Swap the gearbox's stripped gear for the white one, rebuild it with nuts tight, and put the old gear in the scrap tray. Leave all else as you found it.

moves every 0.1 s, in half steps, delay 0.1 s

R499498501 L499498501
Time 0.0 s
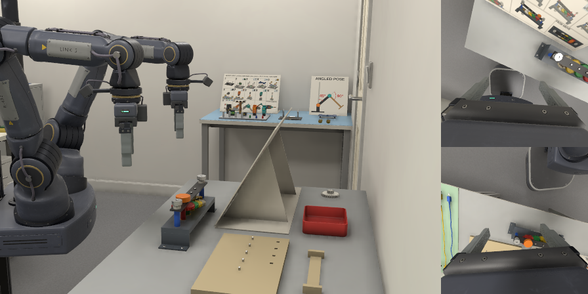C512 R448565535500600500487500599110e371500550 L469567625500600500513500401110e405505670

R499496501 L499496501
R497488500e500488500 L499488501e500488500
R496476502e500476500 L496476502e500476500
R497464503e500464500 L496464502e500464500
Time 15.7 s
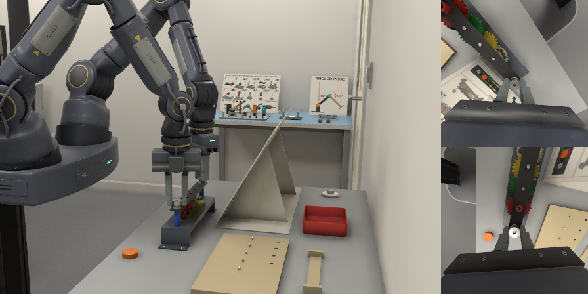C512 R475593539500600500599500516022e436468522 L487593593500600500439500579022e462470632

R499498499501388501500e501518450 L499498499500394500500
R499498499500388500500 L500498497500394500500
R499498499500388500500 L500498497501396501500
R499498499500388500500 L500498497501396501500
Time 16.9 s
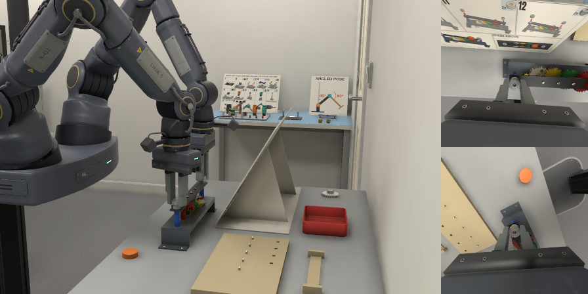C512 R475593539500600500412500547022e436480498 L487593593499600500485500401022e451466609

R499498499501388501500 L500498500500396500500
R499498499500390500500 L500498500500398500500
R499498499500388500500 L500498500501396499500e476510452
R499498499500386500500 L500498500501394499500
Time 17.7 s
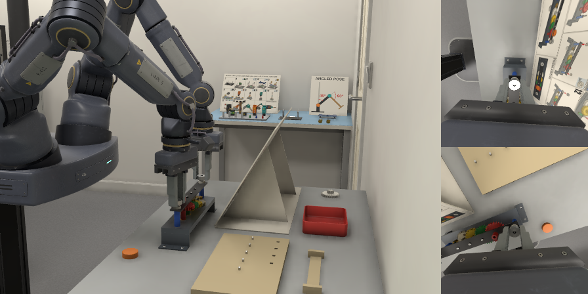C512 R475593539500600500460500408022e435490487 L487593593500600500598500481022e442469592

R496500502500480500500 L500498500500482500500
hold
hold
hold
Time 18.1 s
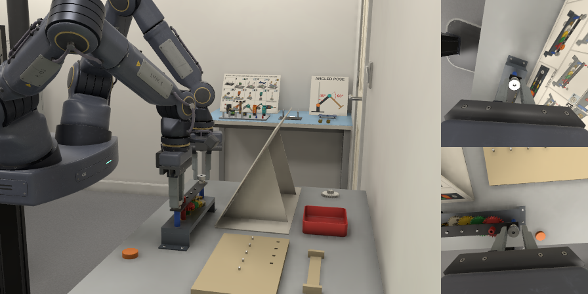C512 R475593538500600500480500402031e435491487 L487592593500600500600500502026e441470589

L496498502500500500500
hold
hold
hold
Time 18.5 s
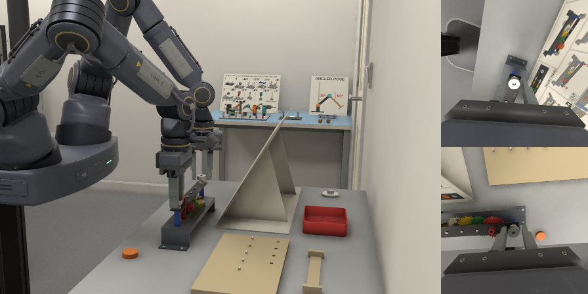C512 R475593538500600500480500402031e435491487 L487592593500600500600500502031e441470589

hold
hold
R500498503 L497500503
R499498504 L499500504
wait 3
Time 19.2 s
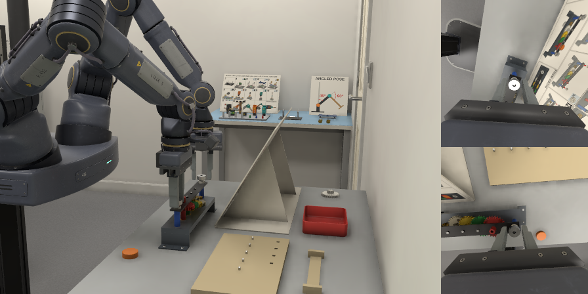C512 R475593539500600500480500402031e435491487 L487592593500600500600500502031e441470590

R499498501500546500500 L497498500500548500500
R499498501500594500500 L499500499500594500500
R499498501500612500500e501482517 L499500501500610500500
R499500501500610500500 L499498501500610500500
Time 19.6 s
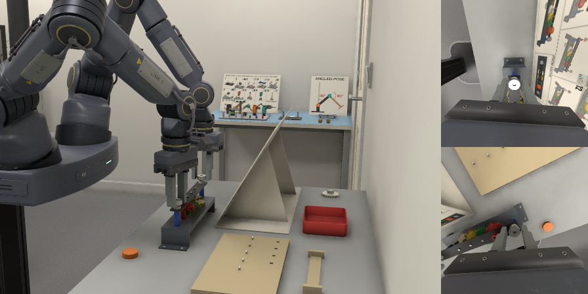C512 R475593539500600500433500426031e435488489 L487593593500600500587500450031e444468596

R497500500500614500500 L499498501500614500500
R499498501499614499500e501478523 L499498501500614500500
R499498501499614499500 L499498501500614500500
R499498501500612500500 L499498501500610500500
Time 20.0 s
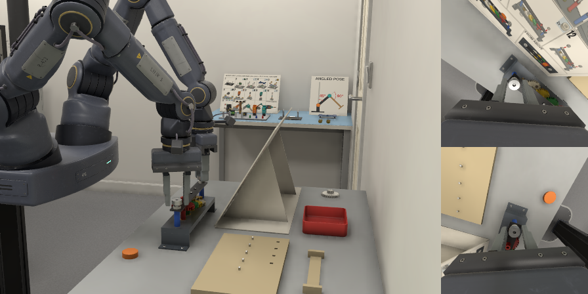C512 R475593539500600500400500491031e435484493 L487592593500600500530500405031e448466603

R499498501500612500500 L499500501500610500500
R499498501500614500500 L499500501500612500500e521500537
R499498501500614500500 L497498500500614500500
R499498499500610500500e502484525 L497498500500610500500
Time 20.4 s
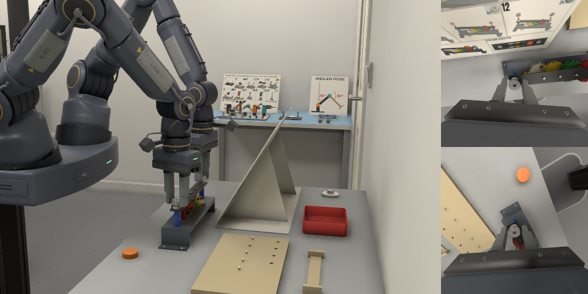C512 R475593539500600500427500568031e436479499 L487593593500600500449500414031e452466612

R497498500500612500500 L499498501500610500500
R499498501500612500500 L499500501500612500500
R499498501500614500500 L499500501500614500500
R499498501500612500500e502486531 L499498501500610500500
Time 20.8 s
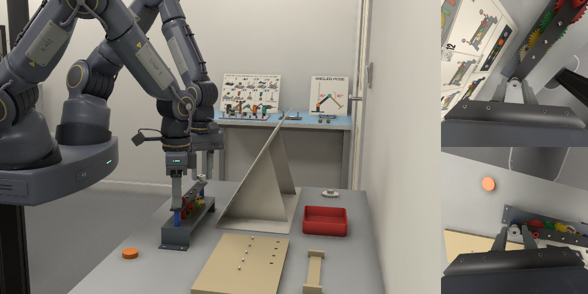C512 R475593539500600500501500600031e436474506 L487593593500600500402500480031e457467620

R497498500500610500500 L497498500500610500500
R497498500500612500500 L497498500500612500500
R497498500500612500500 L499500501500612500500e519514533
R499500501500614500500 L499500501500612500500
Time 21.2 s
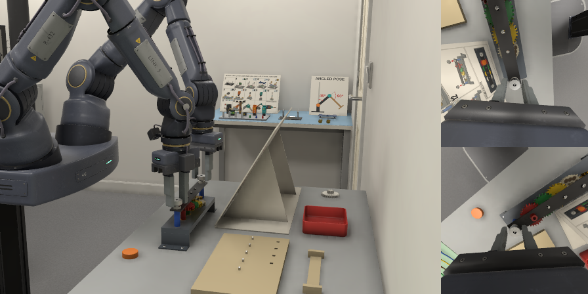C512 R475593539500600500575500567031e436471513 L487592593500600500419500559031e461469629

R499500501500614500500 L497500500500614500500
R499498501500612500500e502492540 L497498500500614500500
R497498500499610499500 L497498500500610500500
R499498499499606499485 L499500499500604500485
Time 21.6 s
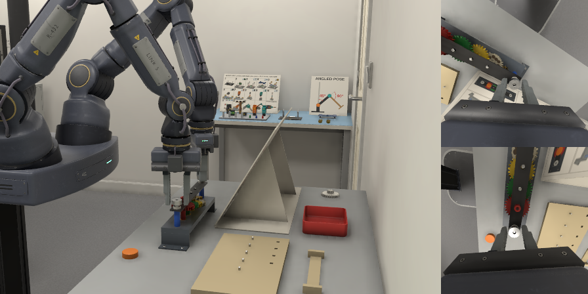C512 R475593539500600500599500488031e436468522 L487592593500600500491500600031e464472636

R499498501500576500500 L499500501500574500500
R500498500500536500500 L499498501500538500500
R499500499500470500500 L497498500500472500500
R496500499500416500500e502510459 L499498499500416500500
